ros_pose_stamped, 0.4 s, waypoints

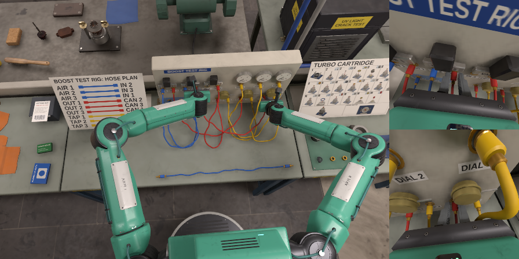R 767 -324 85, 75 -1 -66, -2 -100 0, 19. L 775 28 208, 74 -2 -67, -3 -100 0, 19. Base. Camera 152 86 1270, 37 -3 -93, -8 -100 0
right_pose: {position: {x: 0.7667, y: -0.3239, z: 0.0845}, orientation: {x: 0.910, y: -0.007, z: 0.415, w: 0.003}}
right_gripper: {position: 0.0195}
left_pose: {position: {x: 0.7751, y: 0.0278, z: 0.2084}, orientation: {x: 0.914, y: -0.016, z: 0.406, w: 0.005}}
left_gripper: {position: 0.0195}
base: {forward: 0.0000, left: 0.0000, turn_left: 0.000}

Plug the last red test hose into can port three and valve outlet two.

right_pose: {position: {x: 0.7021, y: -0.3269, z: 0.1422}, orientation: {x: 0.910, y: -0.003, z: 0.414, w: 0.001}}
right_gripper: {position: 0.0235}
left_pose: {position: {x: 0.7110, y: 0.0390, z: 0.2409}, orientation: {x: 0.914, y: -0.016, z: 0.406, w: 0.005}}
left_gripper: {position: 0.0235}
base: {forward: 0.0001, left: -0.0001, turn_left: 0.000}
